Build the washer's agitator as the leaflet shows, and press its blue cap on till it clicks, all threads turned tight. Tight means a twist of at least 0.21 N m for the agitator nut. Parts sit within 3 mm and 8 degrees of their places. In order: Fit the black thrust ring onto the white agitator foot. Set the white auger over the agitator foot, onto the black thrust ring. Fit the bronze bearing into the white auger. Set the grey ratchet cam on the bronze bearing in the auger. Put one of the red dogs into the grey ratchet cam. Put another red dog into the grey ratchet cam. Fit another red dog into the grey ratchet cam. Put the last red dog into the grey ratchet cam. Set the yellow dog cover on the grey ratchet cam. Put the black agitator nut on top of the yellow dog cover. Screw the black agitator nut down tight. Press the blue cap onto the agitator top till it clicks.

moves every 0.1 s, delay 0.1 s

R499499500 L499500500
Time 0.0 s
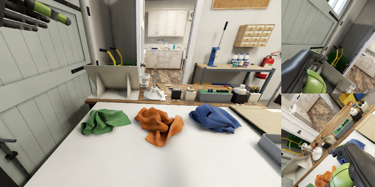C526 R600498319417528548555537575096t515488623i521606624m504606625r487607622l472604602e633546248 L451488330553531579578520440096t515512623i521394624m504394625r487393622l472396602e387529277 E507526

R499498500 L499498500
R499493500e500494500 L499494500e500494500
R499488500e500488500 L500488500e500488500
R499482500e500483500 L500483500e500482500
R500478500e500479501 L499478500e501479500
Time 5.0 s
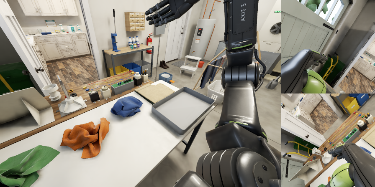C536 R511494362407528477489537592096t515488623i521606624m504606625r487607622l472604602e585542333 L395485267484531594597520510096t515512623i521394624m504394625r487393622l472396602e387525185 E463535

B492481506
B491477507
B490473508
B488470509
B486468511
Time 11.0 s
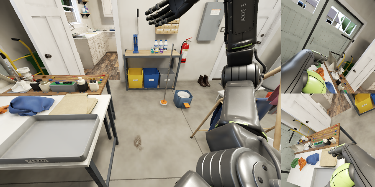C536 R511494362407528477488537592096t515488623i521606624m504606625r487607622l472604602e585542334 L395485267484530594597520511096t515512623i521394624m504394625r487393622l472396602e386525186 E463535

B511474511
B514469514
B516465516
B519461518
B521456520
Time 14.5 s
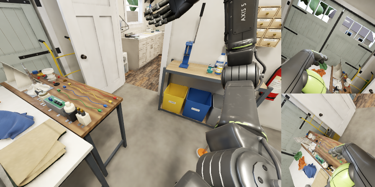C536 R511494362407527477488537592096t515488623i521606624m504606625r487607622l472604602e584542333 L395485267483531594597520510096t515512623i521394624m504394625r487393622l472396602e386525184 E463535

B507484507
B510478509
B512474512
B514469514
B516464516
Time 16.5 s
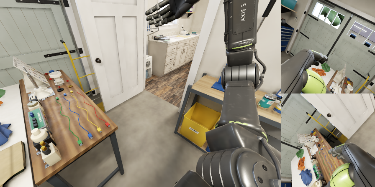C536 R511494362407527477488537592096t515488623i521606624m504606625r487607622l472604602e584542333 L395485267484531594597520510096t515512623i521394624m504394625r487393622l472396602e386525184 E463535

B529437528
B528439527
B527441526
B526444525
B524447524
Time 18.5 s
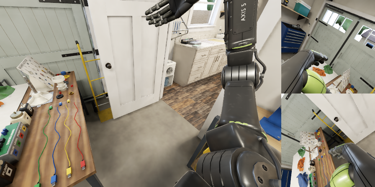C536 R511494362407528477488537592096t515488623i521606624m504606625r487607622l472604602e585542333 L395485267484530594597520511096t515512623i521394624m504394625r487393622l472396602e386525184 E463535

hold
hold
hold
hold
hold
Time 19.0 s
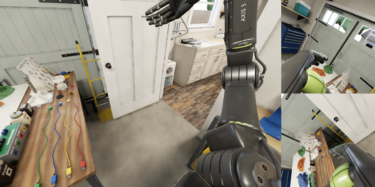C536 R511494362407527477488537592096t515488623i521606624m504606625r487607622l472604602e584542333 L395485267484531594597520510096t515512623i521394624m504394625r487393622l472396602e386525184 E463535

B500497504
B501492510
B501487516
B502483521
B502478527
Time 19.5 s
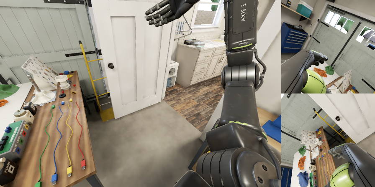C536 R511494362407528477489537592096t515488623i521606624m504606625r487607622l472604602e585542332 L395485267484530594597520510096t515512623i521394624m504394625r487393622l472396602e385525185 E463535

B503473534
B504469539
B505465544
B505460549
B506456555
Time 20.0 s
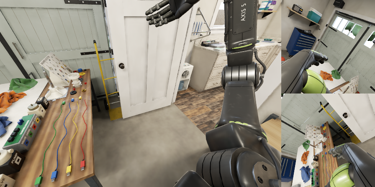C536 R511494362407528477488537592096t515488623i521606624m504606625r487607622l472604602e585542331 L395485267484530594597520510096t515512623i521394624m504394625r487393622l472396602e384525186 E463535

B507453559
B507450563
B508447567
B509444571
B509442574
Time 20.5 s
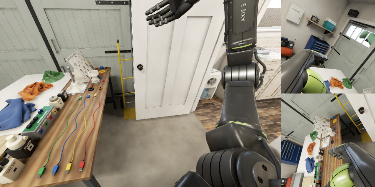C536 R511494362407528477488537592096t515488623i521606624m504606625r487607622l472604602e585542329 L395485267484530594597520510096t515512623i521394624m504394625r487393622l472396602e382525186 E463535

B509440576
B510437579
B511435581
B511435583
B511434583
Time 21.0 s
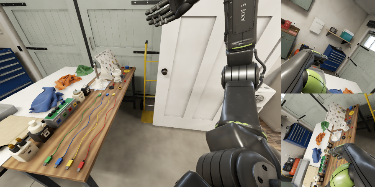C536 R511494362407528477488537592096t515488623i521606624m504606625r487607622l472604602e584542334 L395485267484530594597520510096t515512623i521394624m504394625r487393622l472396602e386525185 E463535

B511433584
B511433585
B511433585
B511434584
B511435582
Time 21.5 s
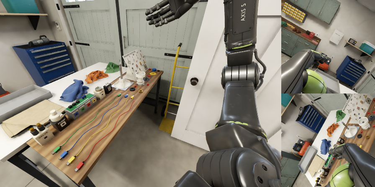C536 R511494362407527477488537592096t515488623i521606624m504606625r487607622l472604602e585542329 L395485267484530594597520510096t515512623i521394624m504394625r487393622l472396602e381525186 E463535

B511436581
B510437579
B509439577
B509441574
B509444571
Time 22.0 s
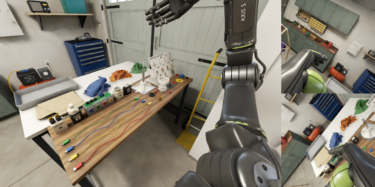C536 R511494362407527477488537592096t515488623i521606624m504606625r487607622l472604602e585542329 L395485267484531594597520510096t515512623i521394624m504394625r487393622l472396602e382525186 E463535

B508447567
B507450564
B507453560
B506456555
B505460549
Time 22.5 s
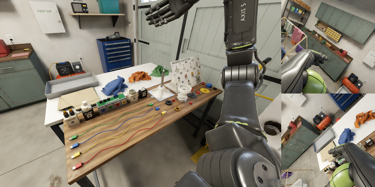C536 R511494362407527477488537592096t515488623i521606624m504606625r487607622l472604602e584542330 L395485267483531594597520511096t515512623i521394624m504394625r487393622l472396602e383525185 E463535

B504464544
B504468540
B504473535
B503478529
B502482522
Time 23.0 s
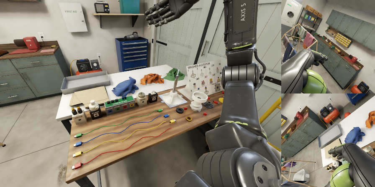C536 R511494362407527477488537592096t515488623i521606624m504606625r487607622l472604602e584542331 L395485267483531594597520510096t515512623i521394624m504394625r487393622l472396602e384525184 E463535

B501487516
B501492510
B500496504
B501495499
B503489495
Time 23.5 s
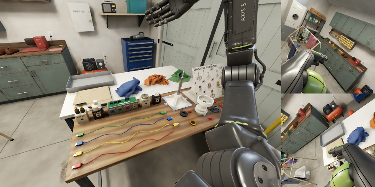C536 R511494362407528477488537592096t515488623i521606624m504606625r487607622l472604602e584542333 L395485267484531594597520510096t515512623i521394624m504394625r487393622l472396602e385525184 E463535

B505480491
B507471487
B509462483
B510455480
B511449477
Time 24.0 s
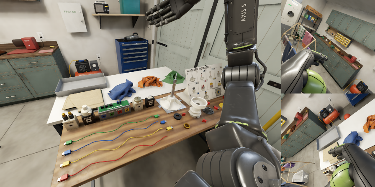C536 R512494362407528477489537592096t515488623i521606624m504606625r487607622l472604602e583543332 L396485267484530594597520510096t515512623i521394624m504394625r487393622l472396602e386525183 E463535

B512445475
B513441474
B514439473
B514438472
B514438471
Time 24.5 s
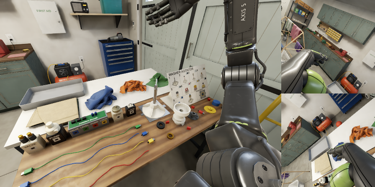C536 R511494362407528477489537592096t515488623i521606624m504606625r487607622l472604602e582542331 L395485267484531594597520510096t515512623i521394624m504394625r487393622l472396602e384525181 E463535

B514439472
B513441473
B512445476
B511451478
B510458481
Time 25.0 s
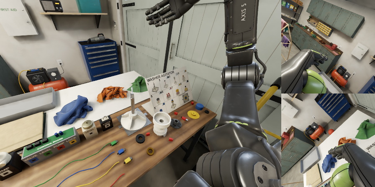C536 R511494362407527477488537592096t515488623i521606624m504606625r487607622l472604602e582542331 L396485267483531594597521510096t515512623i521394624m504394625r487393622l472396602e384525181 E463535

B508465484
B506472487
B505481491
B503490495
hold
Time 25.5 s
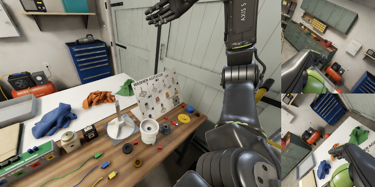C536 R511494362407527477488537592096t515488623i521606624m504606625r487607622l472604602e583542332 L395485267483531594597521511096t515512623i521394624m504394625r487393622l472396602e385526182 E463535

hold
hold
hold
hold
R501500500 L501499500
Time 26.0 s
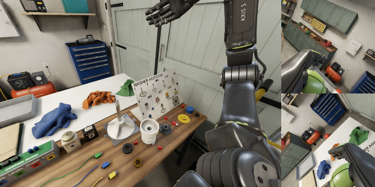C536 R511494362407528477488537592096t515488623i521606624m504606625r487607622l472604602e585542334 L395485267484530594597520510096t515512623i521394624m504394625r487393622l472396602e386525185 E463535

R500499499i499500500m500493500r500499500
Ri497500500m500467494r500480501l501492504
Ri495500500m501445473r501448487l503463506
Rm502451457r502438457l507439486
Ri497500500m502475462r502461448l506449460
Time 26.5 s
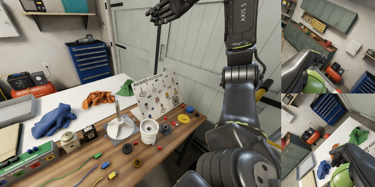C536 R511494362407528477488537592079t515488623i517605624m505558608r488565615l474577609e584542333 L395485267484531594597520510096t515512623i521394624m504394625r487393622l472396602e386525184 E463535

Rm501493480r502488463l504476457
Rm500498493r501499488l500497472
Rm500499495r500500498l500500492
R499499498t500504501i500492501r500500497l500500496 L500500499
R496501494501502499500 L502504499499503500500
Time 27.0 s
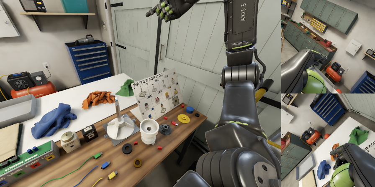C536 R511494362407527477488537592071t515488623i515605624m506543576r490540569l479539562e584542333 L395485267484531594597520510096t515512623i521394624m504394625r487393622l472396602e386525184 E463535

R492504489501504498500t500507501 L505510498497506499500
R485509480502507497500t500507501i500495501m500500499 L508519497495511499500
R478513472502510495500t500513502i500489502m500500497r500500498l501501498 L512527497492515499500
R472517464502512493500t500501500i500501500m500501500r500501500l500501500 L515535497490520499500
R468520460502514492500m500500501 L517541497488523500500
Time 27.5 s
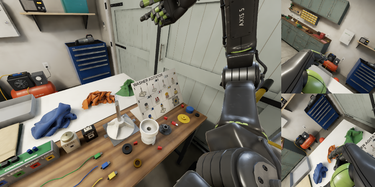C536 R505498355406532487499535594054t515499625i515592626m506543573r490540566l479539559e585542333 L399493267498538593598519494096t515512623i521394624m504394625r487393622l472396602e384531180 E463535

R468524461502515492500r500500501l500500501 L518544498487525502500
R470528464502515492500e479477504 L520544499487525503500
R475534470501514492500e485474498 L521544500487525503500
R481540476501514492500e490474495 L521545501487525504500
R488547483500515491500e490475494 L521545501488525506500
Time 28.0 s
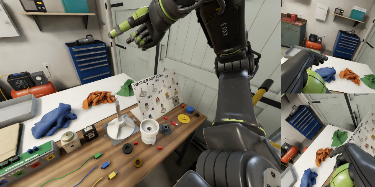C536 R490514337412546513529529591059t515497625i515597625m506543574r490540566l479539560e576532335 L411517266535558574585515449096t515512623i521394624m504394625r487393622l472396602e385545169 E463535

R491551488499515491500e488475493 L520545501489525507500
R493553491499515492500e485474493 L518546502490525508500
R494553493498515492500e479472492 L516547502490525509500
R495554494498515491500e473469492 L515547502491525510500
R496554495497514491500e466469489 L514548502492525510500
